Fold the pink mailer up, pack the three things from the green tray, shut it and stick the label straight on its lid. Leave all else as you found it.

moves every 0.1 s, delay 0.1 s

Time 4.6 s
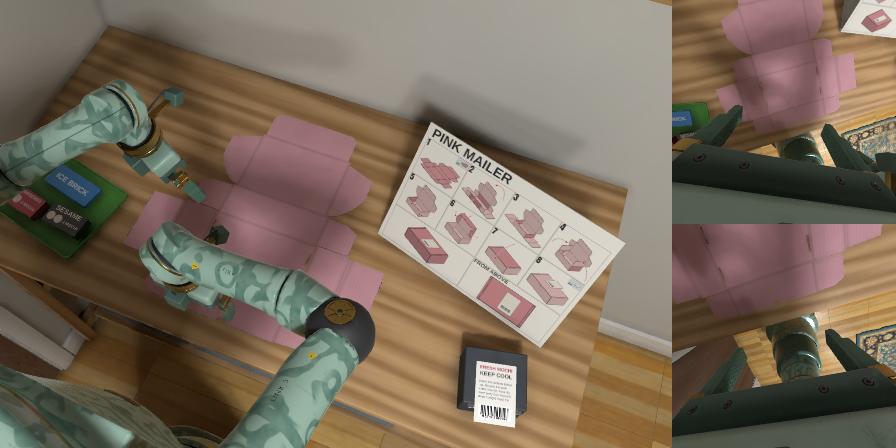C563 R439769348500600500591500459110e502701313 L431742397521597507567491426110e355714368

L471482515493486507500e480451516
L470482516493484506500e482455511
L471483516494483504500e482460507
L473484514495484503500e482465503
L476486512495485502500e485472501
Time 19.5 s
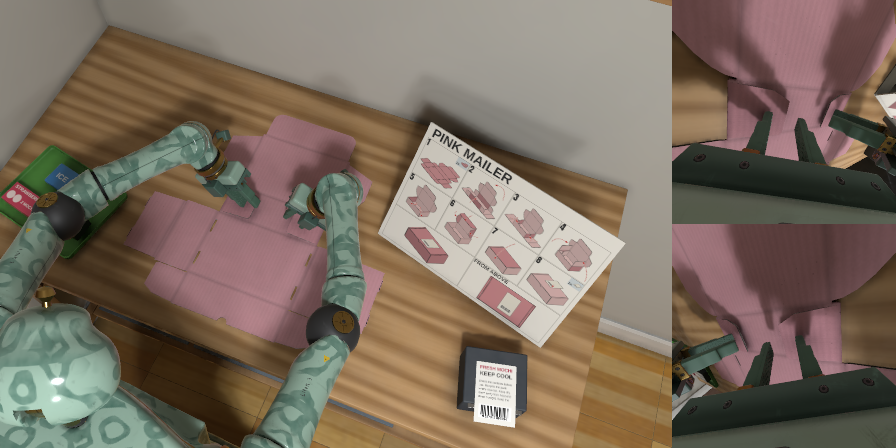C563 R475816414453586518581550469032e499761332 L451817423547587482581450469033e370763386

R501507484499509500500e536507478 L506505490499508500500
R502507478499510500500 L508505486499510500500
R501507478498509501500 L509505487499510500500
R500506486498506501500 L507505492500507500500
L504505496
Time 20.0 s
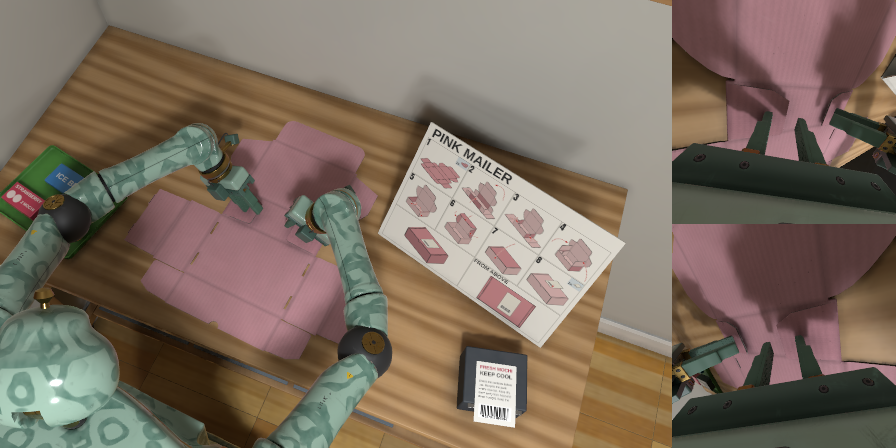C563 R476816407457587525576550458032e514763322 L453817419544587476576450458033e374763385

R499506497
hold
R499504498 L502502498
R499490498 L502488498
R499475498 L502474498
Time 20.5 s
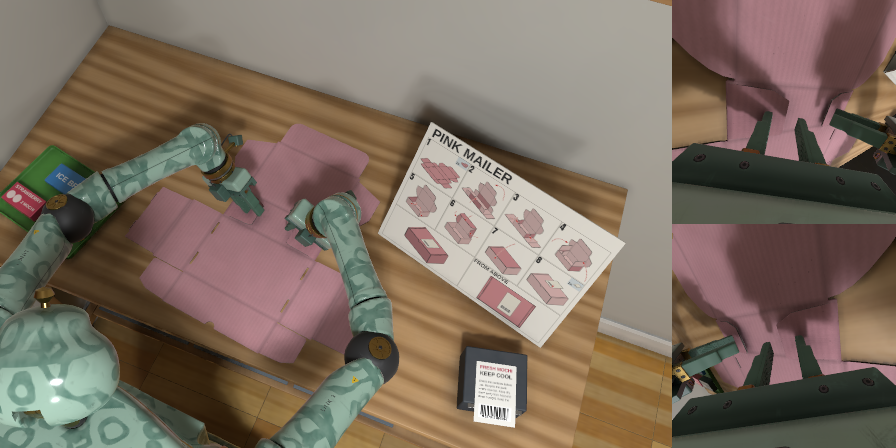C563 R476816406457587525575550456033e515763321 L453817418543587476575451456033e375763385

R499470497 L499470497500500500500
R497477492499499499500 L494477494500500502500
R496482480496499494500 L484483487502499505500
R495484467494498490500 L473484478505499510500
R497489455492498487500 L461490473508498513500
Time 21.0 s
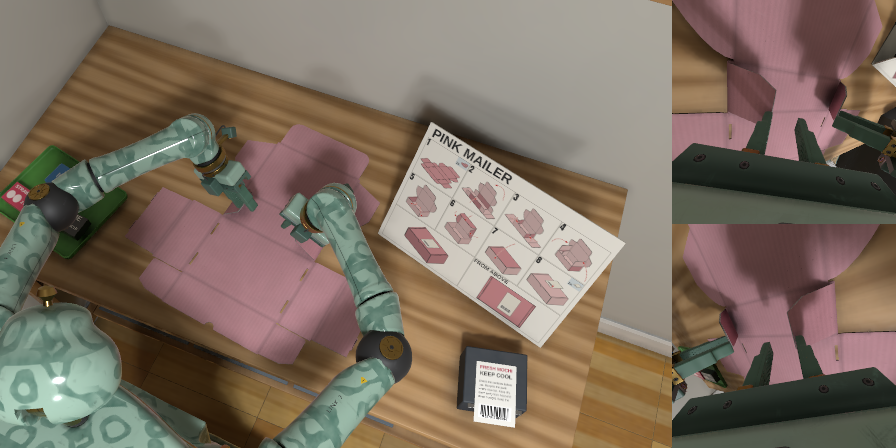C563 R475803400462590522578544455033e520756320 L449805414538590478578456456033e368757388

R502496449491498485500 L454496474509498515500
R516503451492498487500 L449503486506499513500
R530507456494499491500 L447507500504500510500
R538509460495499494500 L446509511503500507500
R543510461496499495500 L444510516502500506500
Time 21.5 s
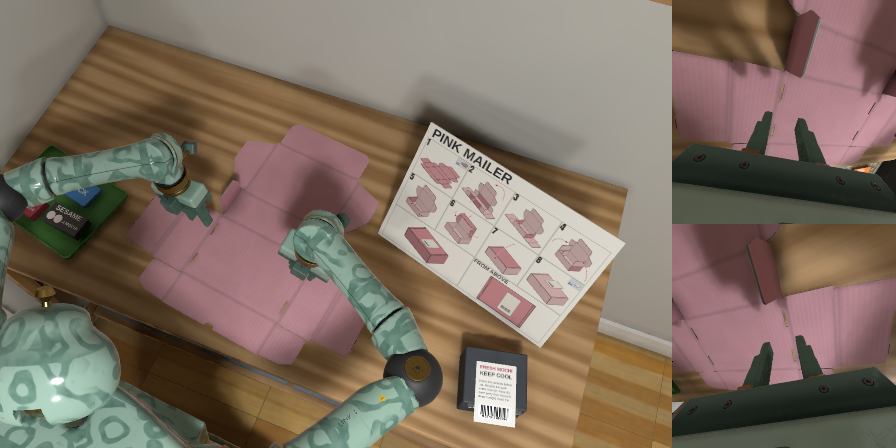C563 R484803375482598510586521454033e530748310 L424805407519598491586479454033e347751389

R544511462496500495500 L444511518502500506500
R543512464496500496500 L447512518502500505500
R541517468497500497500 L452517518502500504500
R535523473498500497500 L459522516502500503500
R524524482 L472524511
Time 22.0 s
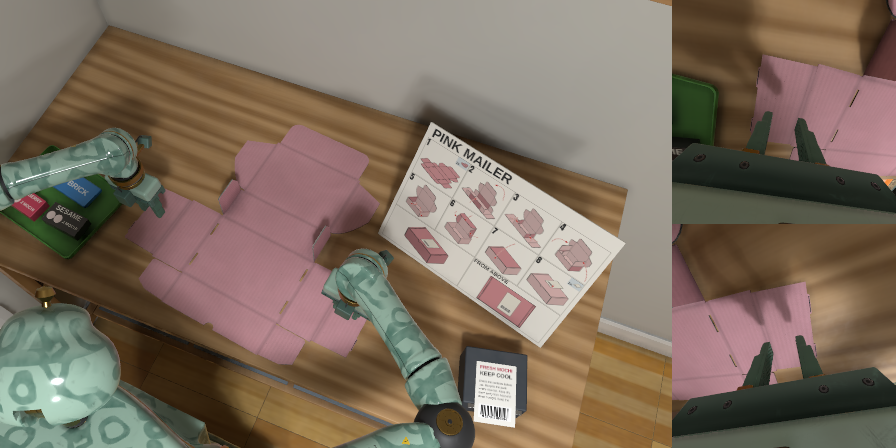C563 R507811358489599506588512453033e541749290 L396812416510599495588488454033e329752384

R513522491 L485522507
R505517496 L494517503500500501500
R500513499 L499513500
R499508500 L501508499
R499505500 L501505499
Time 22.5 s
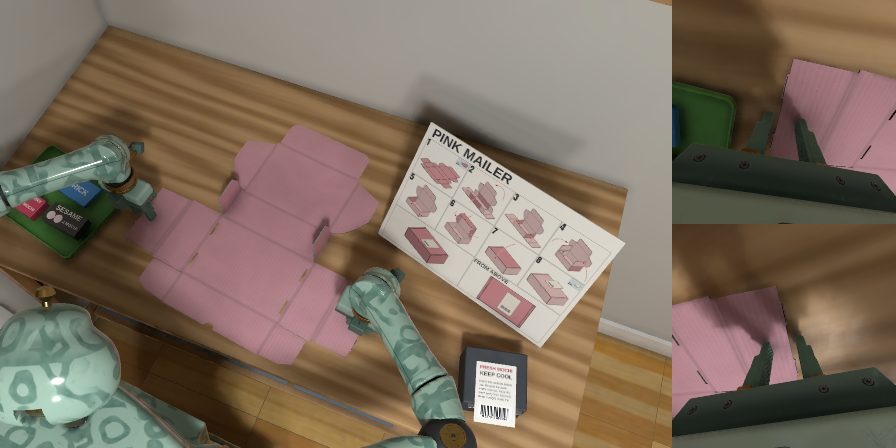C563 R512821354490599505588511453033e543754284 L390822419509599495588490453033e325756381

hold
hold
R496503500 L503504497
R492503501 L506503495
R488502501 L508502493
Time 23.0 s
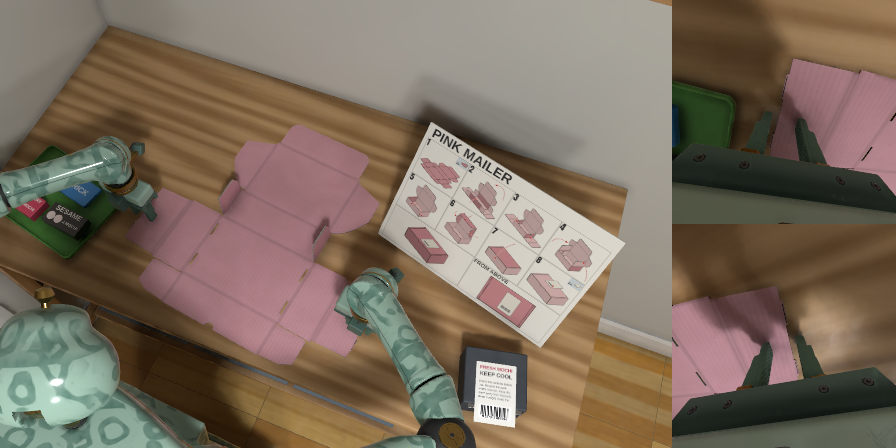C563 R512821354492600505588509453034e542754285 L390822419508600496588491453034e326756382

R486501501 L510502492
R490499501 L507499494e502497501
R494496501 L506497495
R494491502 L506491495
R493486503 L507486495
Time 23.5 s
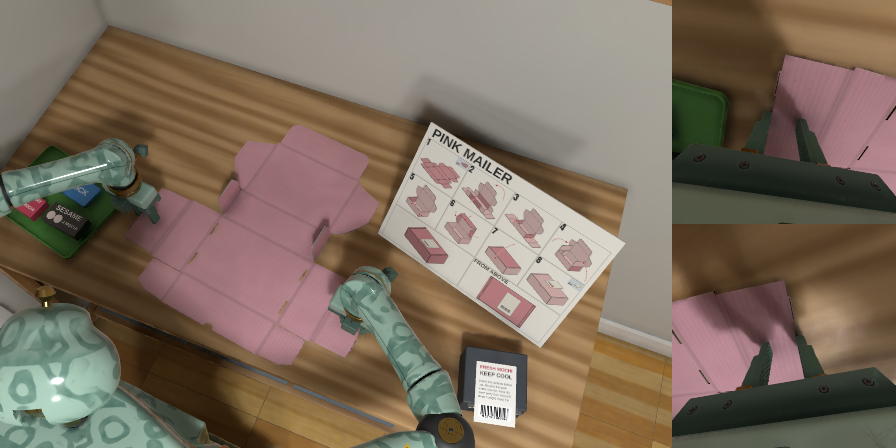C563 R509820354492600504588509453035e542753286 L392821417507600496588492453035e327755382

R491483504 L508483494
R489481505 L511482493
R486481507 L514481492
R484482508501500502500 L516482491
R481485509 L518485489
